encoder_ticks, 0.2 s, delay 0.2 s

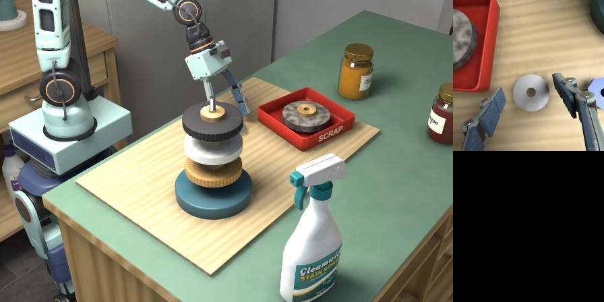R joints -49 -1 -14 122 -27 36 -130, 451 208 57, 50 3 -86, 7 -100 0, 77. Torso joints 450. Base. Camera 1220 -732 842, -52 62 -59, 76 65 0
1490,2034,1893,3440,1738,2454,572,77,450,0,0,2048

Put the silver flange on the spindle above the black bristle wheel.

1494,2054,1894,3463,1718,2415,600,77,450,0,0,2048
